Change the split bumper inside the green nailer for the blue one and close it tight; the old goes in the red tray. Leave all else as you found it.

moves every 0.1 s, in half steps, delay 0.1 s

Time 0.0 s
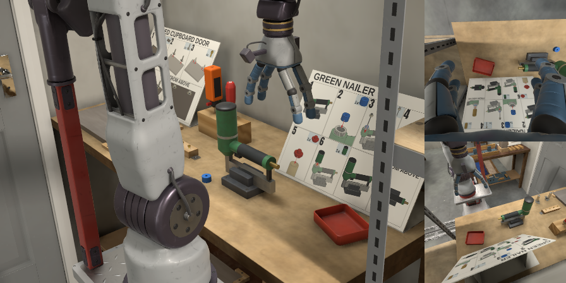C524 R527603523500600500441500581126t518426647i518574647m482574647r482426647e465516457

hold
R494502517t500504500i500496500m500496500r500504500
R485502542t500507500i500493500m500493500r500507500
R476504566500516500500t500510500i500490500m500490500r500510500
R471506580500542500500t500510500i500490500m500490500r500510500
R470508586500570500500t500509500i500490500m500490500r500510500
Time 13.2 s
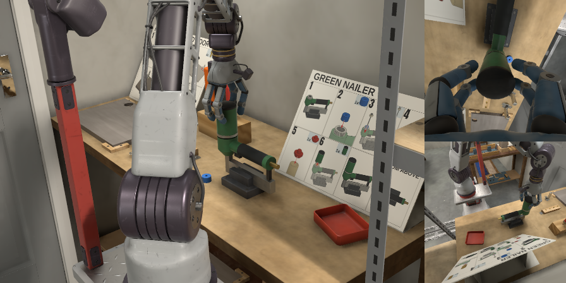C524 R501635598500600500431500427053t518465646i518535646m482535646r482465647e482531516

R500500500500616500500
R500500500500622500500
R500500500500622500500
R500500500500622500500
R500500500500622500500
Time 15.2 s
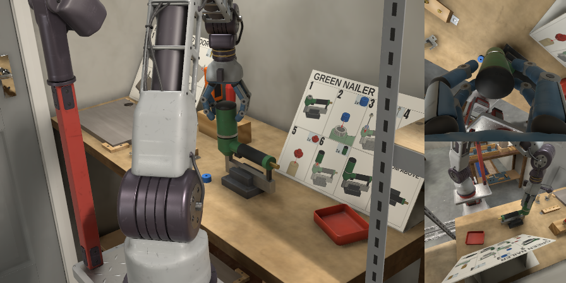C524 R501636598500600500592500461053t518465646i518535646m482535646r482465647e482531516

R500500500500572500500t500505500i500495500m500495500r500505500
R500500500500528500500t500508500i500492500m500492500r500505500
Rt500504500i500495500m500494500r500505500
Rt500504500i500495500m500496500r500505500
Rt500499500i500496500m500501500r500505500
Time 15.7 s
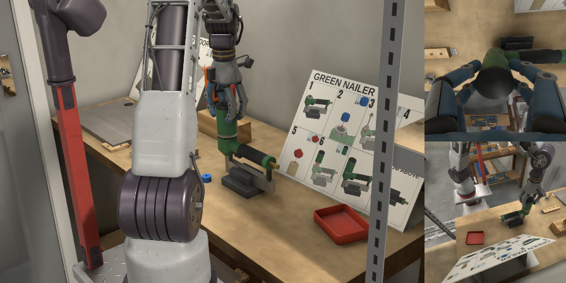C524 R501636598500600500558500418042t518471646i518529647m482529646r482470647e482531516

Rt500505499i500492498m500493498r500508498
R500500500500492500500t500516495i500477492m500477493r500523492
R500500500500450500500t500527490i500464484m500463485r500536484
R500498500500406500500t500528489i500461482m500461483r500539482
R500498500500384500500i500463483m500463484r500538483
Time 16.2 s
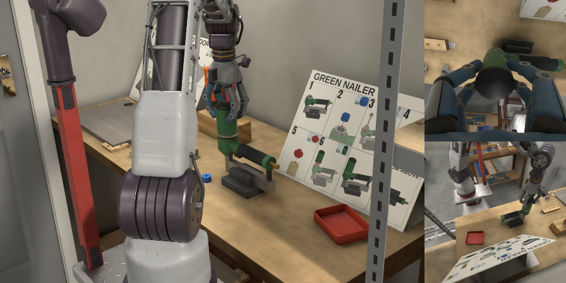C524 R501636598500600500576500435036t519473646i518525646m482526646r482473646e482531516

R500498500500378500500t499525490i500465484m500465484r500536484
R499498498500378500500t499524491i500466485m500466486r500535485
R499498498500378500500t499523492i500468486m500467487r500533486
R499498498500378500500m500468487
R499498498500378500500t499522492i500468487r500532487
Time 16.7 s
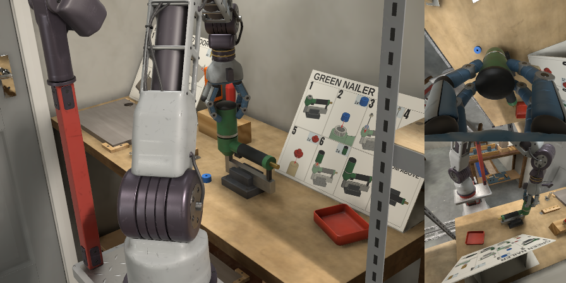C524 R501636598500600500592500539036t519473646i518525646m482526646r482473646e482531516

R501498497500378500500
R501498497500378500500
R502498499500378500500i500469487m500469487r500531487
R502498499500378500500
R502498499500378500500m500469488r500531488
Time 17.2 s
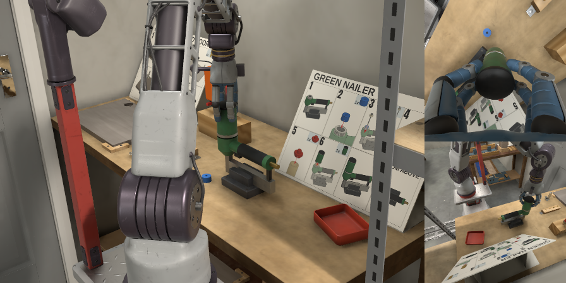C524 R501636598500600500505500600036t519473646i518525646m482526646r482473646e482531516

R502498499500378500500
R502498499500378500500
R502498499500380500500
R502498499500380500500
R502498499500378500500
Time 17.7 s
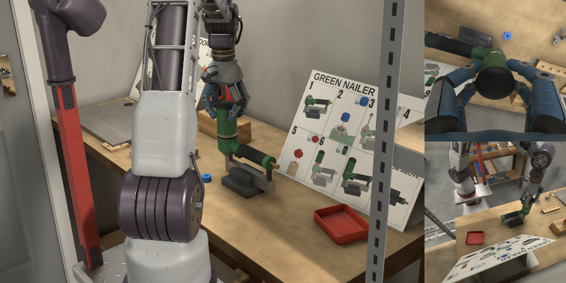C524 R501635598500600500413500548036t519473646i518526646m482527646r482473646e482531516

R502498499500378500500
R502498499500378500500t500516495i500476492m500476492r500524492
R502498499500378500500t500506499i500492498m500492498r500508498
R502498499500386500500t500499500i500501500m500500501r500500501
R500498500500428500500m500501500r500499500
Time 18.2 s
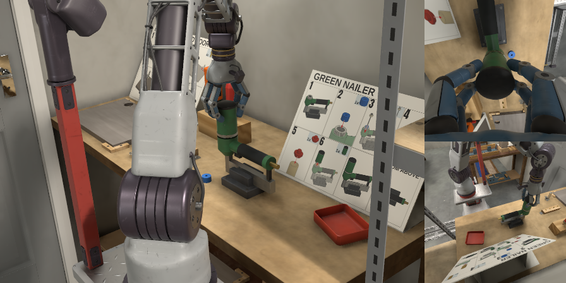C524 R501635598500600500418500443038t519473646i518526646m482527646r482472646e482531516

R500500500500472500500t500499500
Ri500500499m500500499r500500499
Rt500497500i500502500m500502500r500498500
Rt500494500i500507500m500505500r500495500
Rt499494500m500506500r500494500
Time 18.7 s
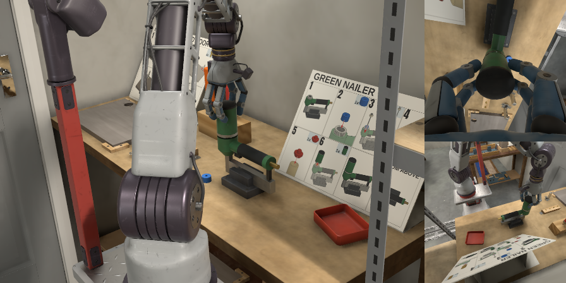C524 R501635598500600500433500426043t519470646i518529646m482530646r482470646e482531516

Rt499497500m500504500r500496500
R500500500500508500500i500502500
R500500500500550500500
R500500500500594500500
R500500500500616500500
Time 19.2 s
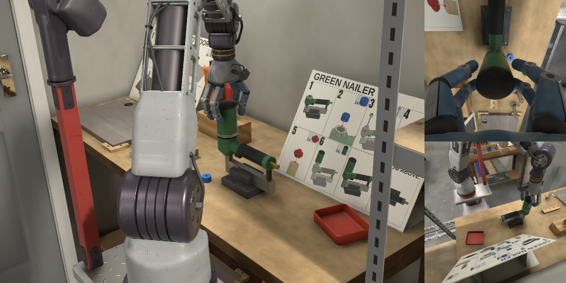C524 R501635598500600500417500445053t518465646i518535646m482534646r482465646e482531516

R500500500500622500500
R500500500500622500500
R500500500500622500500
R500500500500622500500
R500500500500622500500
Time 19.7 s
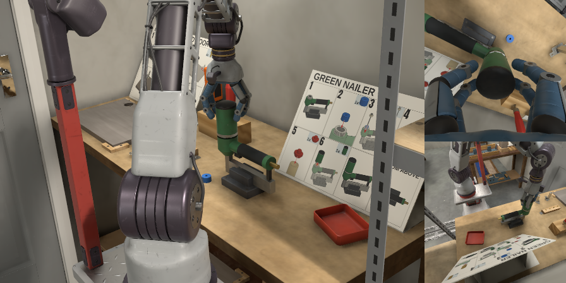C524 R501635598500600500414500550053t518465646i518535646m482534646r482465646e482531516

R500500500500620500500
R500500500500620500500
R500500500500622500500
R500500500500622500500
R500500500500622500500
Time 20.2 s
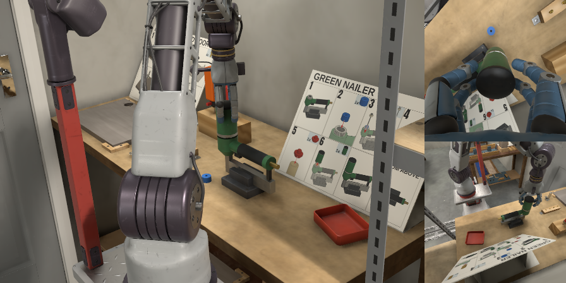C524 R501635598500600500507500600053t518465646i518535646m482534646r482465646e482531516

R500500500500622500500
R500500500500622500500
R500500500500622500500
R500500500500622500500
R500500500500620500500
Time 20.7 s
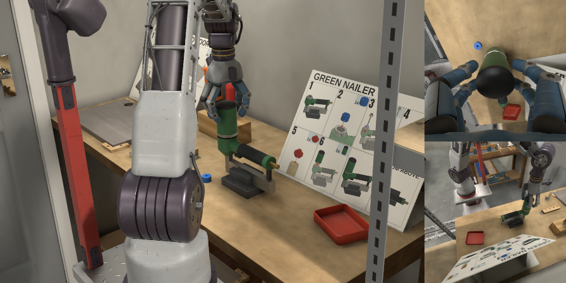C524 R501635598500600500593500537053t518465646i518535646m482534646r482465646e482531516

R500500500500620500500
R500500500500622500500
R500500500500622500500
R500500500500614500500t500501500i500499500m500499500r500502500
R500500500500572500500t500505500i500495500m500495500r500505500
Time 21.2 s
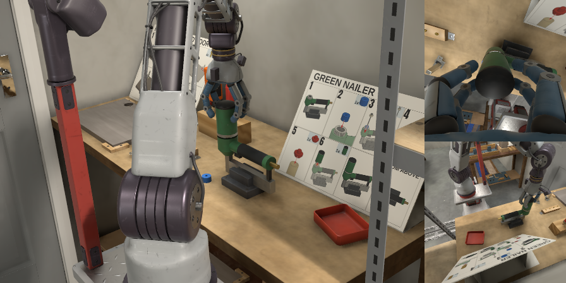C524 R501635598500600500574500433053t518466646i518535646m482534646r482465646e482531516

R500500500500528500500t500508500i500492500m500492500r500508500
Rt500504500i500495500m500496500r500505500
Rt500499500i500495500m500496500r500505500
Rt500505499i500493499m500493499r500507499
Rt500517495i500478493m500478493r500523493
R500500500500492500500t500527490i500465485m500465485r500536484
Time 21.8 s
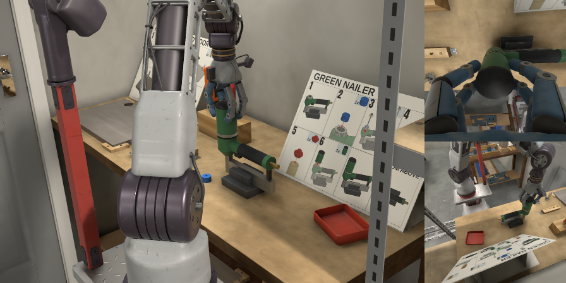C524 R501635598500600500558500418042t518470646i518528646m482528646r482471647e482531516

R500498500500450500500t500529489i500461482m500462482r500540481
R500498500502404499500m500463483
R500498500502382499500t500526490r500538483
R500498500500380500500i500463483r500537483
R500498500500380500500t499525490i500464484m500465484r500536484
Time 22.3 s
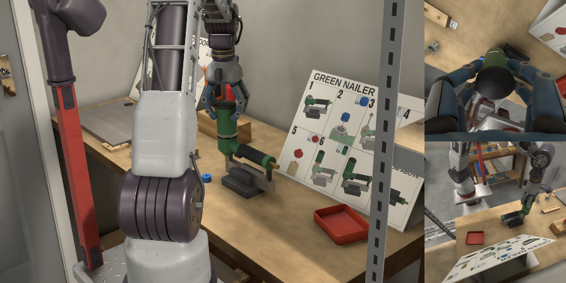C524 R501635598500600500596500474037t519474645i518527646m482526645r482474646e482531516

R500498500500378500500t499524491m500466485
R500498500500378500500i500465485r500535485
R500498500500378500500
R500498500500378500500
R500498500500378500500t499523491m500467486r500534485
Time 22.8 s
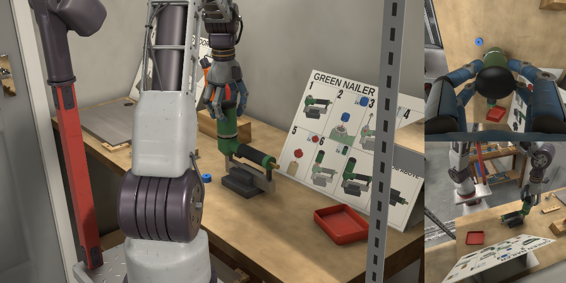C524 R501635598500600500566500575037t519474645i518527646m482526645r482474646e482531516

R500498500500378500500
R500498500500378500500
R500498500500378500500m501467486
R499496498500378500500
R499496498500378500500
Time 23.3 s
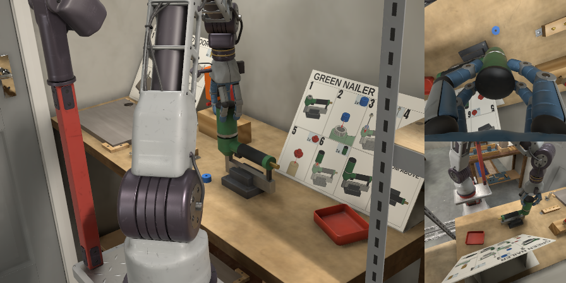C524 R501635598500600500461500592037t519474645i518527646m482526646r482474646e482531516

R499496498500378500500
R502494499500378500500
R502494499500378500500
R501492497500380500500
R501492497500380500500
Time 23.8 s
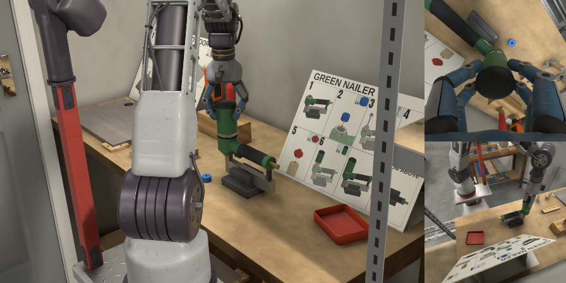C524 R501635598500600500400500505037t519474645i518527646m482526646r482474646e482531516

R502490499500378500500
R500492500500386500500
R500498500500428500500i501465485m501466485r501534485
R500498500500472500500i501465485m501466485r501534485
Ri501465485m501466485r501534485
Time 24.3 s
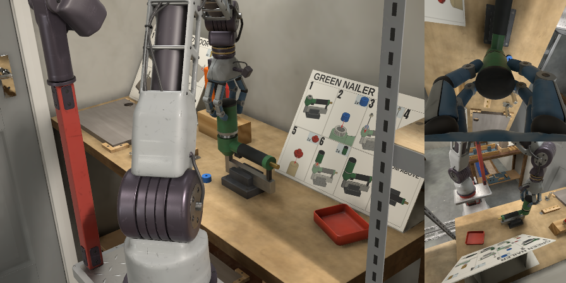C524 R501634598500600500432500427037t519474645i518527646m482526646r482474646e482531515

Ri501465485m501466485r501534485
R500496500500502500500i501465485m501466485r501534485
R500474500500512500500i501465485m501466485r501534485
R500448500500522500500i501465485m501466485r501534485
R499426498500530500500i502465485m502466485r502534485
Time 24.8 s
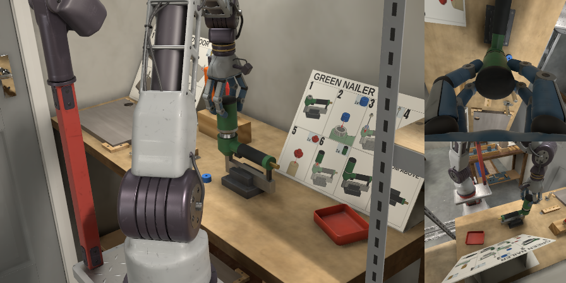C524 R501630598500600500428500430037t519474645i518527646m482526646r482474646e482531515

R500418500500536500500i502465485m502466485r502534485
R500418507500536500500i502465485m502466485r502534485
R499432517500534500500i502465485m502466486r502534486
R497460542500534500500i502465485m502466486r502534486
R494488564500536500500i502465485m502466485r502534485
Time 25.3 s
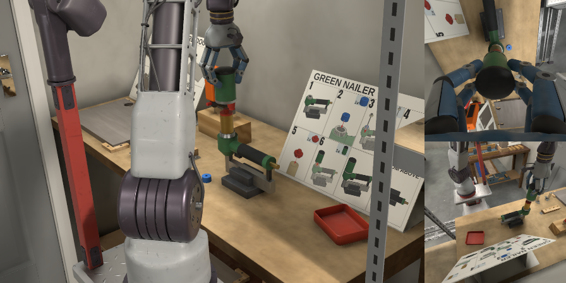C524 R501611601500600500410500456037t519474645i518527646m482526646r482474646e481528510

R494532579498540501500i502465485m502467485r502534485
R492564577500546500500i502465485m502467486r502534486
R497594565500552500500i502465485m502467486r502534486
R497606549502554499500i502465485m502466486r502534486
R497616534500554500500i502465485m502466485r502534485
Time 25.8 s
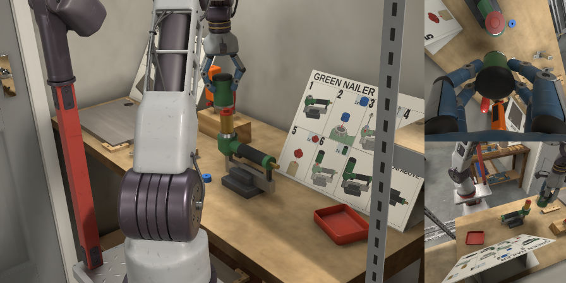C524 R500625619500600499400500496037t519474645i518527646m482526646r482474646e482539528

R497614523500552500500i502465485m502467485r502534485
R499608514503548501500i502465485m502467486r502534486
R498596508503544501500i502465485m502467486r502534486
R500584504502538499500i502465485m502466486r502534486
R501572502500530500500i502465485m502467486r502534486
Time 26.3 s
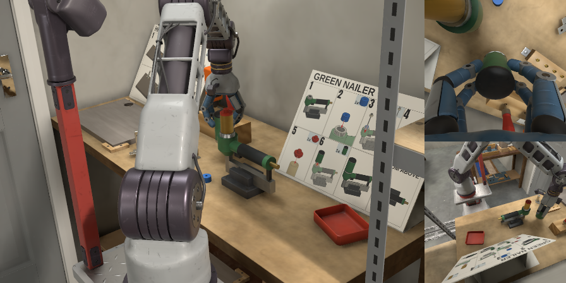C524 R499654624500600500408500540037t519474645i518527646m482526646r482474646e484550540

R500558500500518500500i502465485m502467486r502534486
R500548500i502465485m502467486r502534486
R499534498i502465485m502467486r503534486
R500524500i503465485m503467486r503534486
R500510500i503465485m503467486r503534486
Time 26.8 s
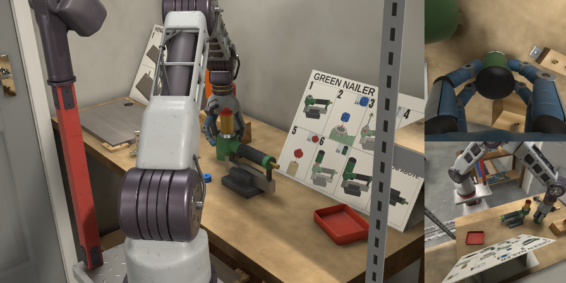C524 R499668624500600500413500550037t519474645i518527646m482526646r482474646e485557545

Ri503465485m503467486r503534486
Ri503465485m503467486r503534486
Rt498523492i503465485m503467486r503534486
R500502500t499518494i502473490m502474490r502527490
Rt500506499i501490498m501491498r501509498
Rt501500500i500500501m500500501r500500501
Rt500499500i500501500m500501500r500499500
R500502500
Rt500500499i500500499m500500499r500500499
Rt500498500i500502500m500502500r500498500
Rt500495500i500505500m500506500r500495500
Rt499493501i500505501m500507501r500494501
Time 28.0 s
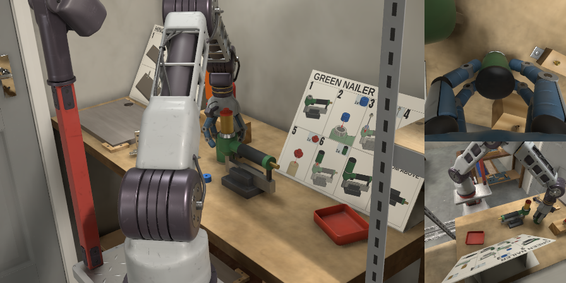C524 R499669624500600500413500550045t520470646i518531646m482529646r482470646e485557545

Rt499495501
R500496500t499499500m500502500r500498500
R500474500t500501500
R500444500500502500500t500501500
R500412500500514500500
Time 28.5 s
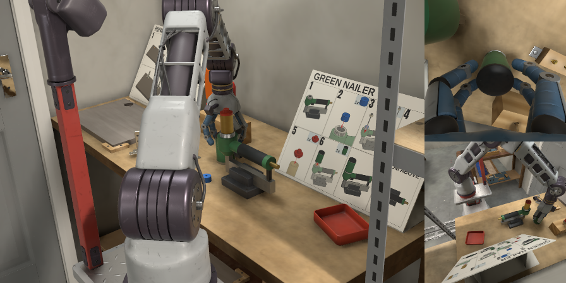C524 R499665624500600500413500550053t519465646i518535647m482534646r482465646e485556545

R501390497500526500500
R502378487500538500500
R502376476500546500500t500501500i500498499m500499500r500501500
R502386457500550500500t500505500i500494499m500495500r500505500
R504400437498550501500t500508500i500491499m500492500r500508500
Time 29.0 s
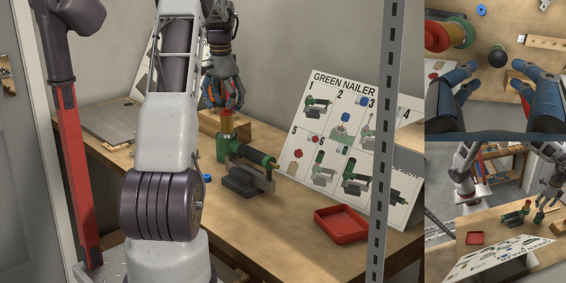C524 R499635621500600501433500574052t519466646i518534647m482534646r482466646e483545534

R507432419498546501500t500510500i500490500m500490500r500511500
R506466410498542501500t500507498i500490498m500490498r500510498
R505500422500534500500t499500500i500501500m500500501r500500501
R504518444500524500500t500501501i500500501m500500501r500500501
R502518473498514501500t500502500i500497500m500497500r500504500
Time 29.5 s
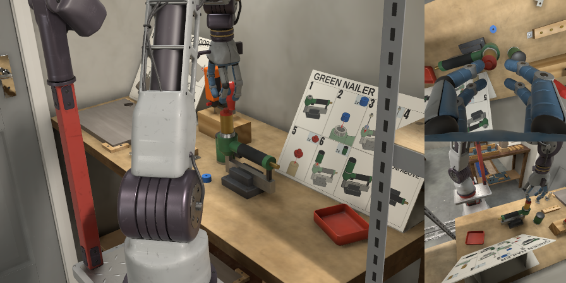C524 R501624600500600501465499594033t518475646i518524645m482525646r482476646e482530515

R501506490t500513496i500481494m500481494r500520493
Rt500501500i500499500m500498500r500501500
hold
R501504502t500495502i500508503m500508503r500491503
R501516502r500497501
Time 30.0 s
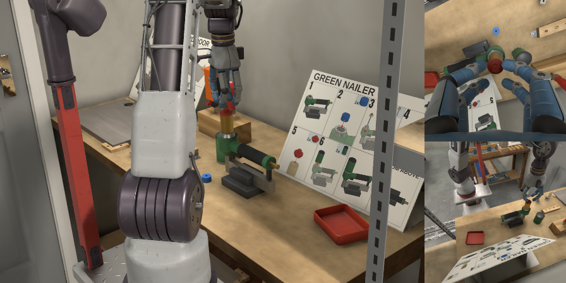C524 R501626598500600500469500595026t518478646i518521646m482520646r482479646e481529512

R500532500
R500546500
R500550500
R500544500
R500530500t500501500i500499500m500499500r500501500
